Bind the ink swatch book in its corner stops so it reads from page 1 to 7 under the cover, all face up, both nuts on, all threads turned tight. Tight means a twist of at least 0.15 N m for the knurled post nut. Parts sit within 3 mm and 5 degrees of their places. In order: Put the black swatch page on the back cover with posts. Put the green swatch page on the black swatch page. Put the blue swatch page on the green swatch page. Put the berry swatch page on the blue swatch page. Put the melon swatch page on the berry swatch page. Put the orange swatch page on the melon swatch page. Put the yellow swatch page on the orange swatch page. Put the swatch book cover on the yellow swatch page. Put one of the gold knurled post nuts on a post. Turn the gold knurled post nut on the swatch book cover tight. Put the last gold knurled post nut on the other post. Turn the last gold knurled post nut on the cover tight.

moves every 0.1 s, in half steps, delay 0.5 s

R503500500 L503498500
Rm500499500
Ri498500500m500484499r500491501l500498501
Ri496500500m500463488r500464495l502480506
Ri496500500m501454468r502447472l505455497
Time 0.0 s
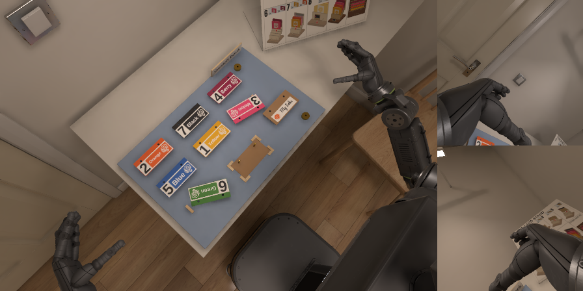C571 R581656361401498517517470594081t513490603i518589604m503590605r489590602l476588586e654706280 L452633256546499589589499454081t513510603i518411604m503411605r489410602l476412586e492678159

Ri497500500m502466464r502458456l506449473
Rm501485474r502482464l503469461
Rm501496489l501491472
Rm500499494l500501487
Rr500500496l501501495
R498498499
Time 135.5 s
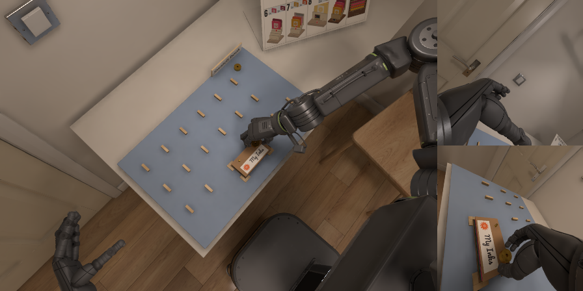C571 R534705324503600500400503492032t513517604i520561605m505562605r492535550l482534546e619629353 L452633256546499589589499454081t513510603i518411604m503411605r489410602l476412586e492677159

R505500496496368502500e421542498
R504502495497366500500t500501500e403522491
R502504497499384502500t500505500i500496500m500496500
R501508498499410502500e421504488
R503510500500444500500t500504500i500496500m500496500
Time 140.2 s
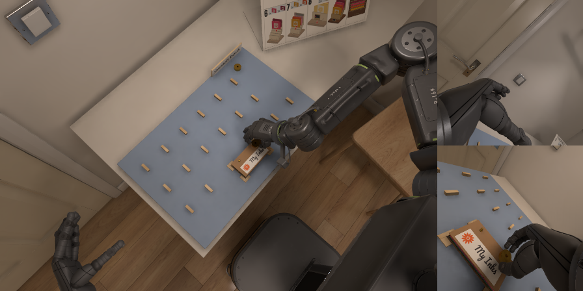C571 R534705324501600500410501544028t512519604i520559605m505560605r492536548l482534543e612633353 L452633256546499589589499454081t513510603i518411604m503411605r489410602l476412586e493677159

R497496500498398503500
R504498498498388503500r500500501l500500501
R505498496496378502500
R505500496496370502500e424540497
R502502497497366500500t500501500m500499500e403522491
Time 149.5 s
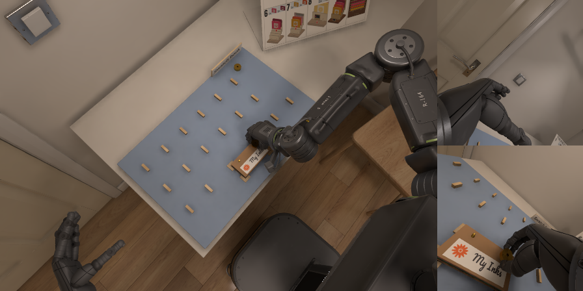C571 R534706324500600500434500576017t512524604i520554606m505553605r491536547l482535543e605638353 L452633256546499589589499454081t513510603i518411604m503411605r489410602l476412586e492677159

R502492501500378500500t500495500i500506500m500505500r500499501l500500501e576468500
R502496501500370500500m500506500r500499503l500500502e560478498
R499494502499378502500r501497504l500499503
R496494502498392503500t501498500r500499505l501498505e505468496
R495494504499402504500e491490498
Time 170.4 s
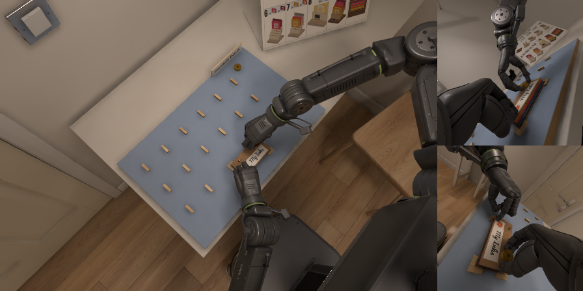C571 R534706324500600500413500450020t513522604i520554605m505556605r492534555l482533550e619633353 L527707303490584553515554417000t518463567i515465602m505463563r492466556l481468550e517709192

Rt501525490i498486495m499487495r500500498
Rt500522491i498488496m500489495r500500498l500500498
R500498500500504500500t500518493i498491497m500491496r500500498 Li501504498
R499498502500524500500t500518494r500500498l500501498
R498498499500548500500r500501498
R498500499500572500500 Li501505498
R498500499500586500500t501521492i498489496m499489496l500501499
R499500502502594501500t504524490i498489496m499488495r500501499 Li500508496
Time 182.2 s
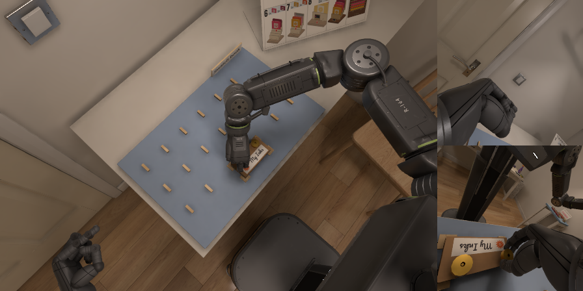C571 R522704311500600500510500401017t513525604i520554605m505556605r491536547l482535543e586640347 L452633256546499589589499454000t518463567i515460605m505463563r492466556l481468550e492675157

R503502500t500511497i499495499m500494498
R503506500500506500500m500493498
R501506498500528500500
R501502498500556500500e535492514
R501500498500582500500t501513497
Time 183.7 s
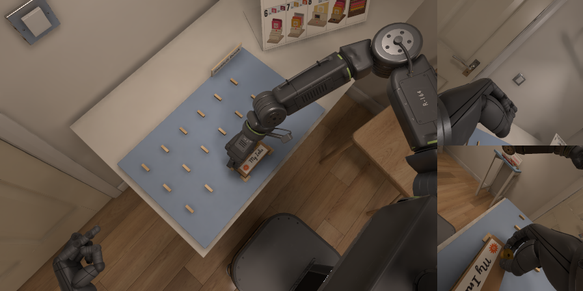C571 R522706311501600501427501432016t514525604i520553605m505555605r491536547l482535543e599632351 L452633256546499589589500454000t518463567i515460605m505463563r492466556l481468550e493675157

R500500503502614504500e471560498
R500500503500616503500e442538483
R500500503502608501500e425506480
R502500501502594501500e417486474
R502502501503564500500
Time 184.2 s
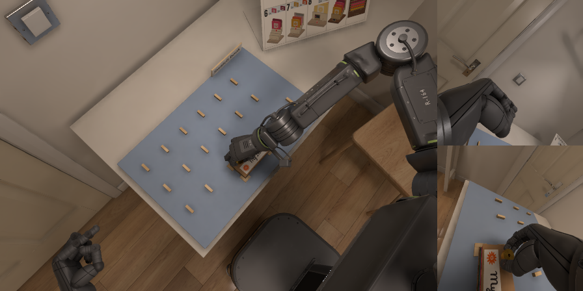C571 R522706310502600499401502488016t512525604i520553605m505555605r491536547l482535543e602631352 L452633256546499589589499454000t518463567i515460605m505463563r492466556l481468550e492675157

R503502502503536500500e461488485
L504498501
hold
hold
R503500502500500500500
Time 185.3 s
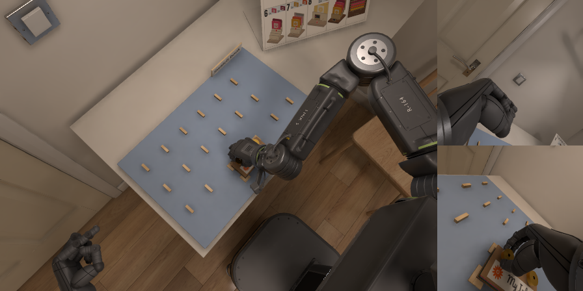C571 R522706310500600500425500566016t513525604i520553605m505555605r491536547l482535543e587635348 L452633256546499589589499454000t518463567i515460605m505463563r492466556l481468550e492675157

R503490502500394500500t500494500i500506500m500505500r500499502l500499502e569464518
R502494501500376500500t500493500m500504500r500499503l501498503e561452512
R500496503500376500500i500504500r500499506l501498505e540454503
R499494502499390502500t500498500i500502500e516456495
R497494500498408503500r500500502e493446487
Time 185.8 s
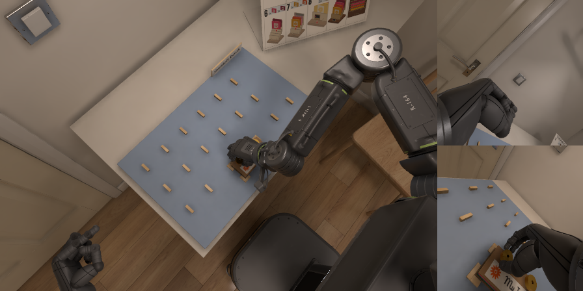C571 R522705310500600500417500555022t513522604i520555605m505558605r491536547l482535543e589632348 L452633256546499589589499454000t518463567i515460605m505463563r492466556l481468550e492675157

R497494500498420503500r500500502l500500501e486468489
R496494502500422503500l500500502
R499496502499416502500r500500502
R504498498499406502500
R507500498496392502500
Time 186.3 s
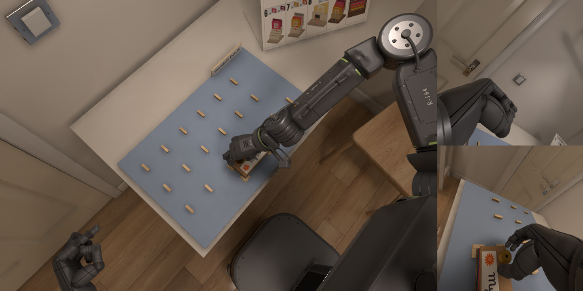C571 R522704310502600501402502478033t513516604i520562605m505562605r491534553l482533548e599624350 L452633256546499589589499454000t518463567i515460605m505463563r492466556l481468550e492675157

R507500498496380502500
R505500496497372500500r500499501e435562483
R504502498497374500500t500503500i500498500m500498500
R504506498497394500500t500505500i500495500m500495500e424520472
R504510501499422502500t500505500
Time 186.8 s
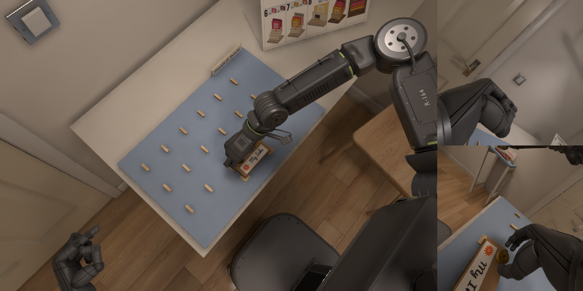C571 R521704311501600501431502428033t513516604i520562605m505562605r491534555l482533550e599627351 L452633256546499589589499454000t518463567i515460605m505463563r492466556l481468550e492675157

R504508501500454500500t500504500i500495500m500495500e456498481
Rt500504500i500495500m500495500e476492489
Rt499500500i500499500m501500500
Rt500504499i500499500m500499500r500500499
Rt500510497i499497498m500497498r500500497l500500498
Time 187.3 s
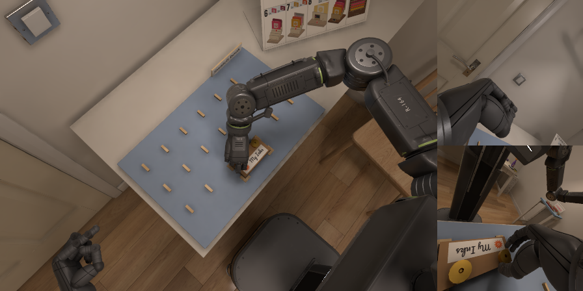C571 R522705311500600499506499400027t513519604i520559605m505559605r491533556l482533550e588640348 L452633256546499589589499454000t518463567i515460605m505463563r492466556l481468550e492675157

Rt500507498i499498499m500498499l501500498
Rt500506499m500498499r500500497l501500498
Rt501507498i500497499m500497498l501500498
R502500501t501509498i500496499m499496499r500500498
Rr500500498l500500498
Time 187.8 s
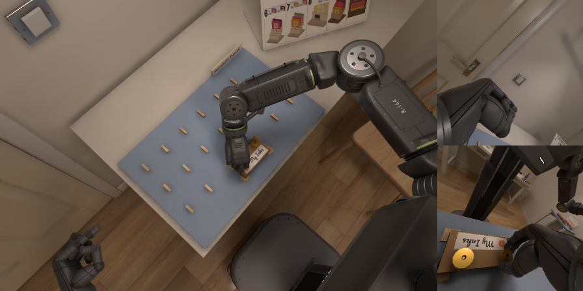C571 R522705311500600499521499402020t513522604i520555605m505555605r491533555l482533550e583639346 L452633256546499589589499454000t518463567i515460605m505463563r492466556l481468550e493675157

Rt500511497i499494499m500494498r500500498l500500498
Rr500500498
Rt500511497m500493498r500501498l500501498
Rt500512497i499493498
hold
R503500500502514501500t500513496r500501499l500501499
R503500500502542501500
R503500500500574500500t501514496m500493497r500501499
R501498498500600500500t501515495i499492498m500492497e569482525 Le497500500
R500498500499614502500r500501499
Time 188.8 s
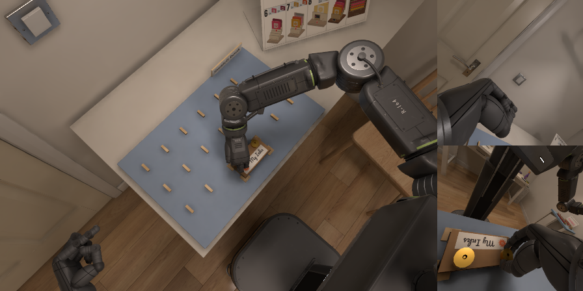C571 R522706311500600500520500402017t513524604i520554605m505555605r492534549l482534544e583639346 L452633256546499589589499454000t518463567i515460605m505463563r492466556l481468550e493675157

R498498499499620502500e561446516
R498498499499614502500
R497498500499600502500e521428499
R497498500499588502500e499428489
R500500500499580502500e494440488
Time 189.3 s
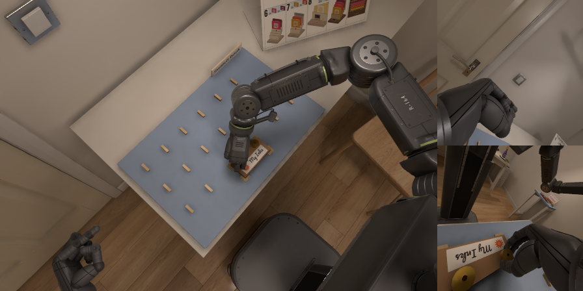C571 R522706311501600501480501402017t512525604i520553605m506555605r492535547l482535543e590638349 L452633256546499589589499454000t518463567i515460605m505463563r492466556l481468550e493675157

R502500497497576500500e510486500
R502500497499576502500
R502500501499582502500t502517495i499494498
R502500504502598501500
R502500504502612501500
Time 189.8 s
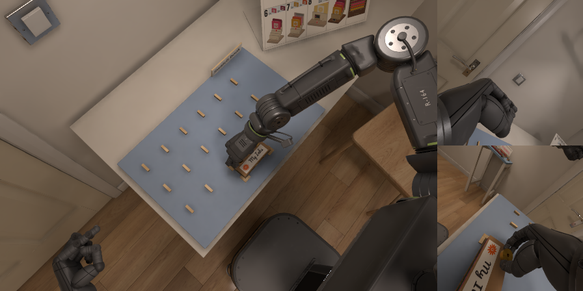C571 R521706311501600501419501442017t513524604i520553605m506554605r492536547l482535543e598626350 L452633256546499589589499454000t518463567i515460605m505463563r492466556l481468550e492675157

R502502501502622501500t504516495e456558494
R502502501502620504500e431532485
R503502500500608503500e412492473
R503502500502588501500e412470467 Le499504504
R503502500503556500500
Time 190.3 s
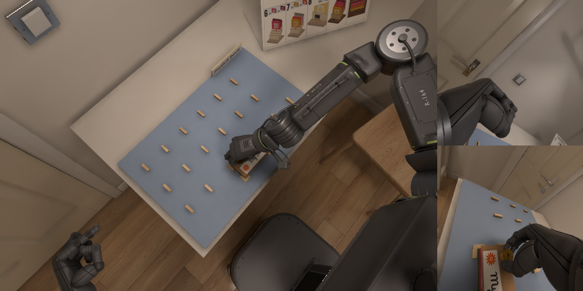C571 R522706311502600500400502496017t512525604i520553605m506555605r492536547l482535543e601630352 L452633256546499589589499454000t518463567i515460605m505463563r492466556l481468550e492675157

hold
hold
hold
hold
Rt503514496e496490499
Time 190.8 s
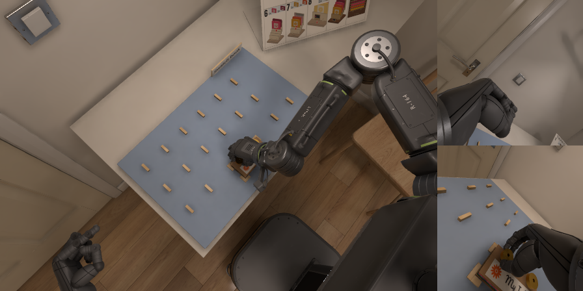C571 R522706311500600499424500565017t513525604i520553605m506555605r492536547l482535543e589634349 L452633256546499589589499454000t518463567i515460605m505463563r492466556l481468550e493674157

R503500500500498500500t501506498i499497499m500497499
R503494500500486500500t500499500i500501500m500501500e506480499
R503488500500466500500i500501500
R503488502501432498500t500499500i500502500m500502500e552468517
R502488504501400498500t500498500i500502500m500502500e571466522
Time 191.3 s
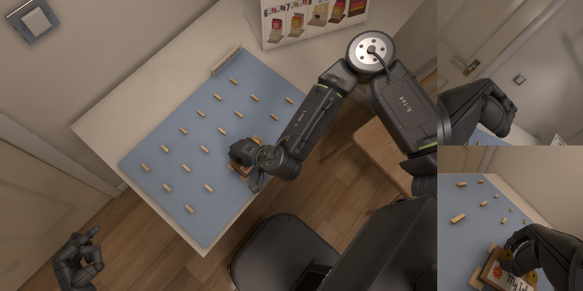C571 R522706311500600500429500570017t513525604i520553605m506555605r492536547l482535543e585633347 L452633256546499589589499454000t518463567i515460605m505463563r492466556l481468550e492675157

R500492503500378500500t500497500i500504500m500504500
R500496503498370499500t500495500i500506500m500505500r500500503l500500502e565474514
R499496502499384502500r500499503l500499503e542482507
R497494500498402503500r500498506l501498505e515466497
R497494500498418503500r500500503e490456487
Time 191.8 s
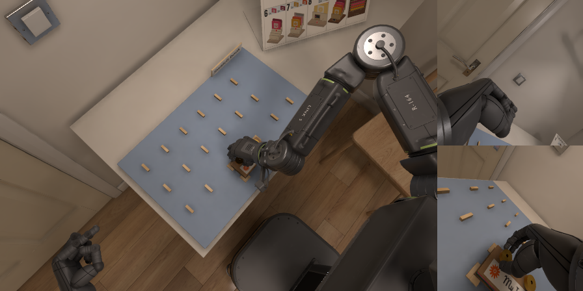C571 R522705311500600500415500552022t513522604i520555605m506557605r492536547l482535543e588629348 L452633256546499589589499454000t518463567i515460605m505463563r492466556l481468550e492675157

R496494502499426502500r500500503l500500502e488482493
R497496500500424503500l500500502e507544510
R500498500500420503500r500500502e521594521
R507500498499412502500
R508500499497398500500r500500501
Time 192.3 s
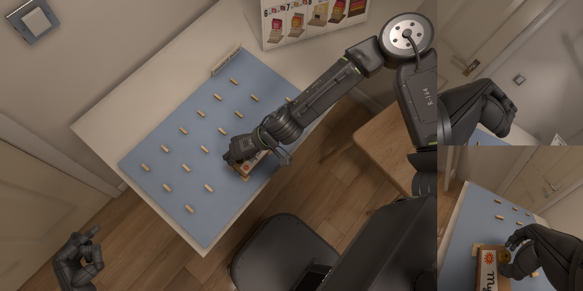C571 R522704311501600500403501474032t513517604i520562605m506562605r492534552l482533547e599623350 L452633256546499589589499454000t518463567i515460605m505463563r492466556l481468550e492675157

R507500500497382500500r500499501
R504502498497370500500e427554480
R504502498497372500500t500503500i499498500m499497500e414526471
R504506498497394500500t500508500i499496500m499495500
R504508498499422502500t500504500e432498473
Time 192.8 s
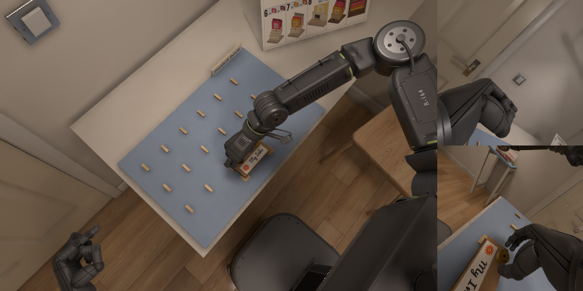C571 R521704311501600501432501427033t513517604i520562605m506562605r492535555l482533550e600630351 L452633256546499589589499454000t518463567i515460605m505463563r492466556l481468550e492675157

R503506500500456500500t500504500i500496500m500495500
Rt500498500i500496500m500496500
Ri500496500m500496500
Rt499500500i500501500m501500500
Rt500507499i500499500m500498499r500500499
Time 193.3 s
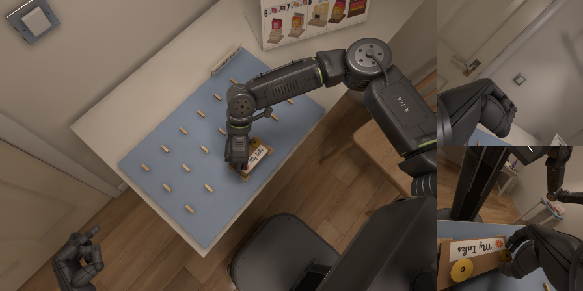C571 R522705311500600499507499400025t513521604i520559605m505559605r492534555l482533550e588640348 L452633256546499589589499454000t518463567i515460605m505463563r492466556l481468550e492675157

Rt501514497i500496499m500495498r500500497l500500498
Rt502515496i499494498m499493497l501500498
R503500500500506500500t501510497i499496499m500495498
R503500500502530501500t501511497i499495499m500493498r500500498l501500498
R503498500502560501500r500500498
R503498500502590501500r500500498l500500498e565484527
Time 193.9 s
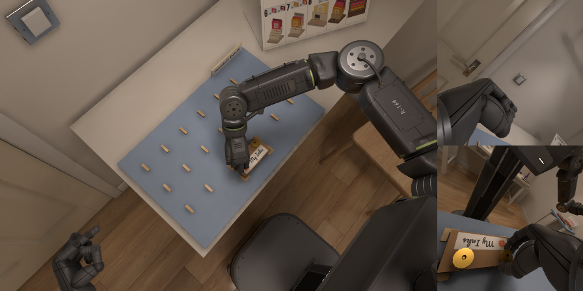C571 R522705311501600500521499402021t512522604i520556605m505555605r492534555l482533550e583640346 L452633256546499589589499454000t518463567i515460605m505463563r492466556l481468550e492675157

R503498500499610502500r500500498l500500498
R500498500499618502500t501513496i500494498r500500498e570454521
R498498499499618502500t501515496i499493498m499492497r499500498l500501498
R498498499499608502500t501517495i499493498m499491497r499501498
R498498499499594502500e512424494
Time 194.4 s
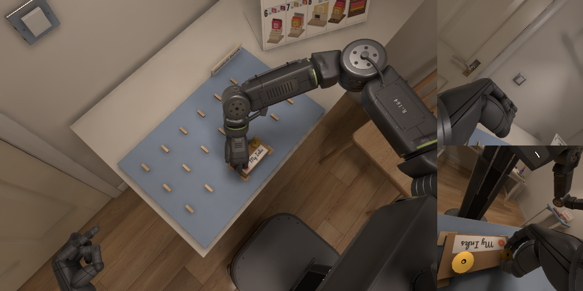C571 R522706311500600501507500400018t513524604i519554605m505554605r492534551l483533547e586639347 L452633256546499589589499454000t518463567i515460605m505463563r492466556l481468550e492675157

R500498500499584502500m500493497r500501499l500501499e499428489
R502498497497578500500r500501499e505470496
R502500497497578500500e523524510
R501500498499580502500
R502500501500594503500
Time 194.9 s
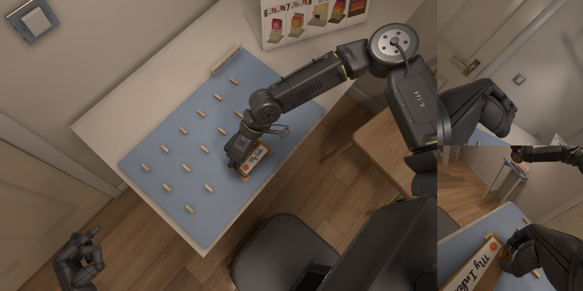C571 R521706311501600501435502424017t513524604i520554605m505553605r492534548l482534544e598630351 L452633256546499589589499454000t518463567i515460605m505463563r492466556l481468550e492675157

R502500501500608503500
R502500501500620503500e465560496
R502500501500622503500e437536487
R503502500502612501500t504516495m500492497r500501500e414502474
R503502500502596501500e407476467
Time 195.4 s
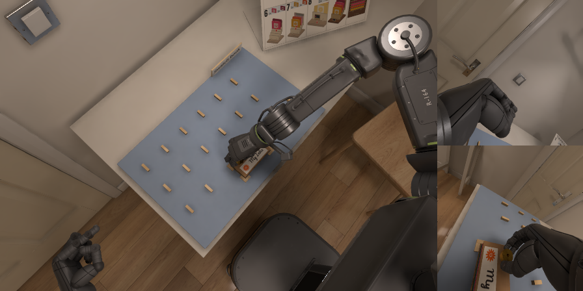C571 R522706311502600500404502471017t511524604i520553605m505553605r492535547l482535543e600626351 L452633256546499589589499454000t518463567i515460605m505463563r492466556l481468550e492675157

R503502500503566500500
Re456478482
hold
hold
hold
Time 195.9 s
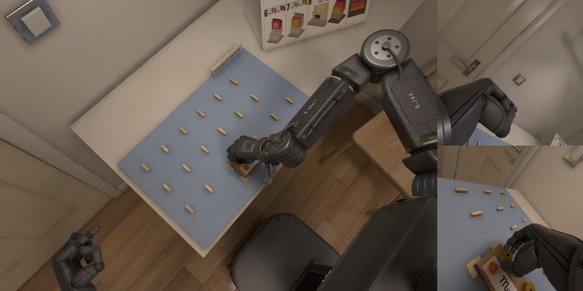C571 R522706311500600499412501547017t511524604i520554605m505553605r492535547l482535543e594636350 L452633256546499589589499454000t518463567i515460605m505463563r492466556l481468550e492675157

R503502500500502500500
hold
hold
hold
R503500500t502509498i499496499m500495499e494496495
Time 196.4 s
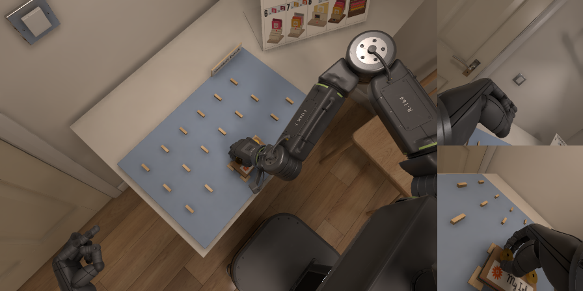C571 R522706311500600500429500570017t511524604i520554605m505553605r492536547l482535543e585632347 L452633256546499589589499454000t518463567i515460605m505463563r492466556l481468550e492675157

R503498500501498498500t500501500i500499500m500499500e495488496
R503494500501484498500t500499500i500501500m500501500e506482499
R503490500500464500500t500499500i500501500m500502500
R502490501500430500500t500498500i500502500m500502500e552474517
R502490504498400499500t500498500i500503500m500502500e570468521
R500492503500378500500t500495500i500505500m500506500r500499502l500499502
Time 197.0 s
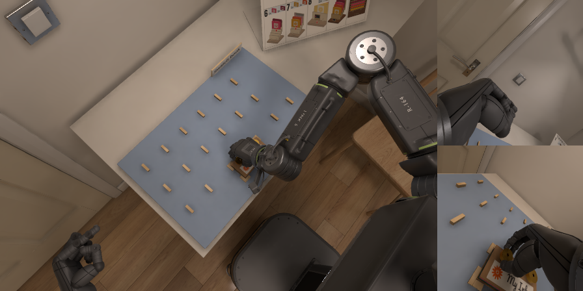C571 R522706311499600500429500570018t512524604i520554605m505554605r492536547l482535543e585632347 L452633256546499589589499454000t518463567i515460605m505463563r492466556l481468550e492675157

R500494503500372500500t501496500i500505500r500499503l500498504e565474514
R499496502499386502500t501497500l500499503e544482509
R499496502498406503500r500499505l500500502
R498494499498424503500l500500501e487448485
R497494500499432502500r500500504l500500501e477460485
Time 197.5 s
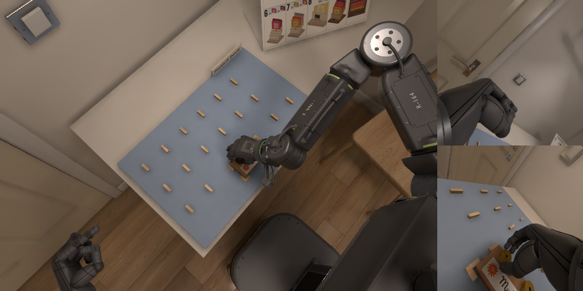C571 R522705311501600500407501537024t511521604i520558605m505557605r492536547l482535543e591628349 L452633256546499589589499454000t518463567i515460605m505463563r492466556l481468550e492675157

R497496500500430503500r500500502l500500501e498520503
R499498502500426503500l501500501
R503500500499420502500r500500501l501500501
R507498500497406500500l500500501
R508500499497388500500l500500501
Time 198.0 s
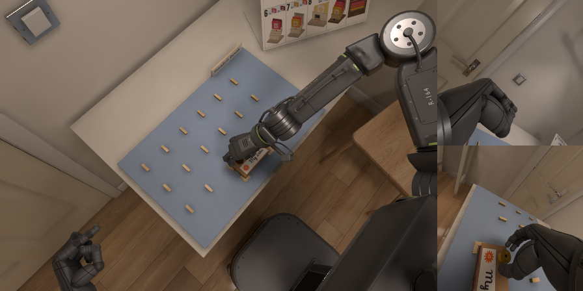C571 R522704311501600500406501466032t512517604i520562605m505562606r492534554l482533547e599621350 L452633256546499589589499454000t518463567i515460605m505463563r492466556l481468550e492675157

R507500498497374500500l500500501e444566487
R505502496497368500500t500501500i500499500m500498500l500500502e417540474
R504504498499384502500t500505500i500495500m500494500
R504510498499410502500
R504510501500444500500t500504500i500495500m500494500
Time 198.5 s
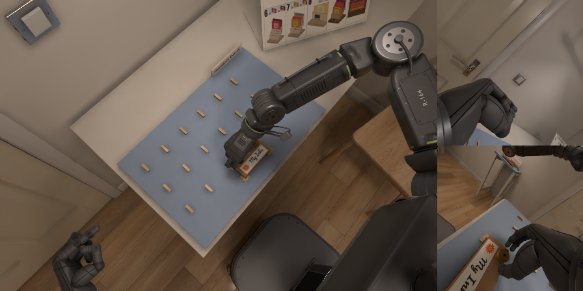C571 R521704311501600501438501421032t512517604i520562605m505562606r492534556l482533548e599630351 L452633256546499589589499454000t518463567i515460605m505463563r492466556l481468550e492675157

R504506501500470500500t500504500i500495500m500495500
Rt500504500
Rt501500500i500499500m500498499
Rt501507498i499497499m500496498r500500499l501500499
Rt501514496i499494498m500493497r500500497l501500498
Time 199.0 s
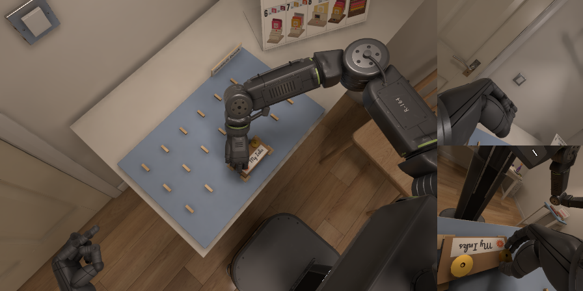C571 R522705311500600499513499401023t512521604i520557605m505557606r492534556l482533550e586640347 L452633256546499589589499454000t518463567i515460605m505463563r492466556l481468550e493675157

Rt501518494i499492497m500492496
R503500500502502501500t501515496i499493498m500493497l500500498e496492499
R503500500502522501500t501512497i499494499m500494498r500500498l500500498
R502498501500550500500r500500498
R502498501500580500500r500500498l501500498e557486524
R500498500500602500500r500500498
R500498500500616500500t502513497i499493498m499493498r500500498l500500498
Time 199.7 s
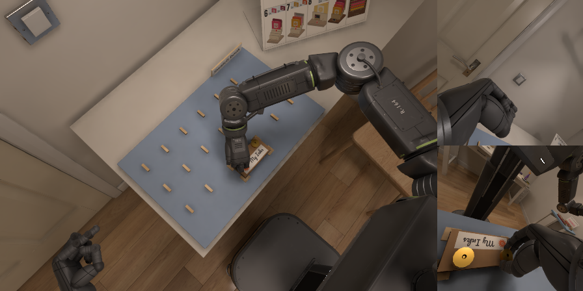C571 R522706311500600499521499402017t513524604i520554605m505553605r492534553l482533549e583641346 L452633256546499589589499454000t518463567i515460605m505463563r492466556l481468550e493675157

R498498499500622500500t502515496m499492497r500500498l500500498e561450516
R498498499499614502500t502517495i499492497m500491497r500501498
R498498499499600502500i499491497l500501499e521424499
R500498500499590502500t501517494l500501499e500428490
R502498497499582502500r499501499e502458494
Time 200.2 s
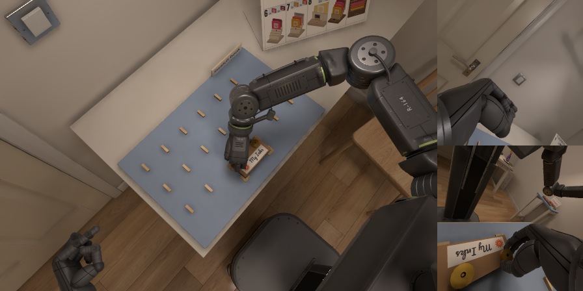C571 R522706311500600500485501401017t512524604i520554606m506554605r492534551l483533546e591638349 L452633256546499589589499454000t518463567i515460605m505463563r492466556l481468550e492675157

R502500497499582502500e518514506
R502500497499584502500
R502500501500596503500
R503500502500608503500t505518495i498494498r500501499l500501499
R502500501500620503500e467562497
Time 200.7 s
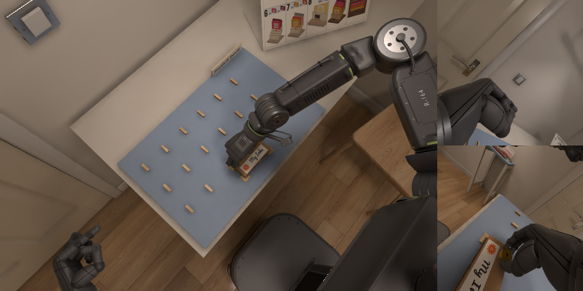C571 R521706311501600501420502440016t513524604i521553605m506552605r492535548l482534544e599626351 L452633256546499589589499454000t518463567i515460605m505463563r492466556l481468550e492675157

R502500501500624503500e438538485
R501502498500614503500e415508475
R501502498502598501500e409476471
R501502498503568500500e425468473
R503502500503538500500
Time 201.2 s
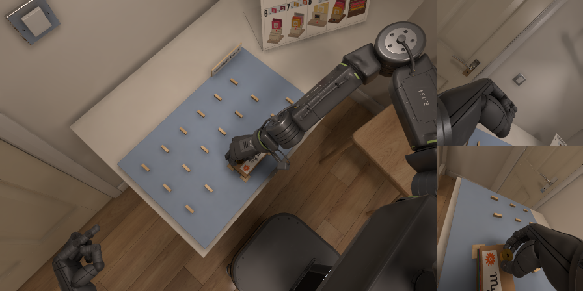C571 R522706311502600500400502497016t511524604i521553605m506553605r491535547l482535543e602633352 L452633256546499589589499454000t518463567i515460605m505463563r492466556l481468550e492675157

hold
hold
hold
hold
Rt503511497i499495499m499495498
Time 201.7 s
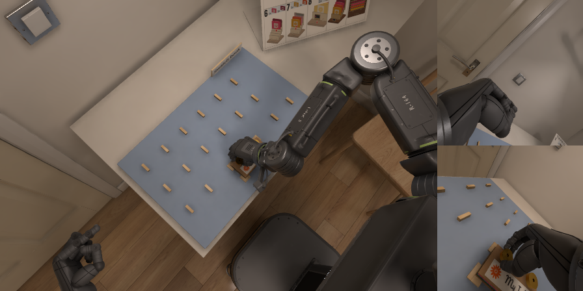C571 R522706311500600499424500565017t512524604i520553605m506553605r491536547l482535542e588635348 L452633256546499589589499454000t518463567i515460605m505463563r492466556l481468550e492675157

R502498501t500502500i500499500m500499500e494490495
R502494501501486498500t500499500i500501500m500501500e506478502
R502490501501466498500t500499500i500501500m501501500
R502488501500430500500t500499500i500502500m500502500
R502490501500400500500t500498500i500503500m500502500e571466522
R503494502498378499500t501494499i500507500m500508499r500499502l500499502
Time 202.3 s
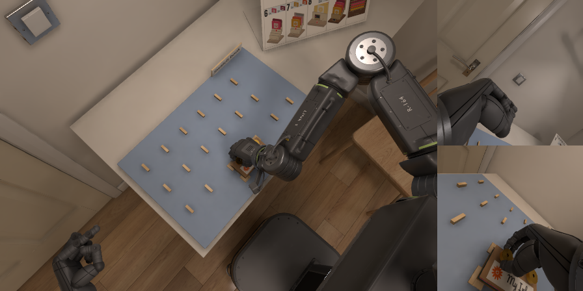C571 R522706311499600500429500570017t512524604i520554605m506553606r491536547l482535542e586633347 L452633256546499589589499454000t518463567i515460605m505463563r492466556l481468550e492675157

R500494503500372500500i500505500r500499503l500499503e558460509
R499494502499390502500t501497500m500505500r500497504l501498505e536468502
R497494500498412503500i500501500r500499505l500499503
R498494499499430502500i500501500l500500503
R500496500499440502500r500501503l500500501e467438474
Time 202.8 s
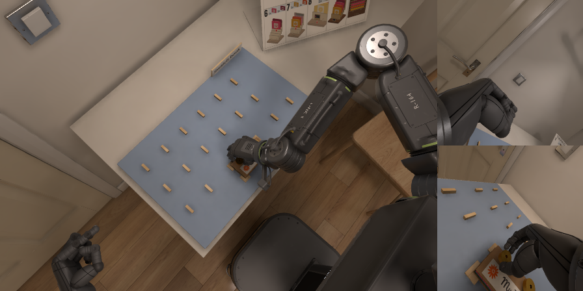C571 R522705311500600500411500545023t511521605i520556605m506556606r491536547l482535542e592629349 L452633256546499589589499454000t518463567i515460605m505463563r492466556l481468550e492675157

R499496502502440501500r500500502l500500501e483486492
R497498500500434503500r500500502l500500501e514562518
R500500500499426502500e531612532
R506500499497416500500
R509498502497398500500l501500501
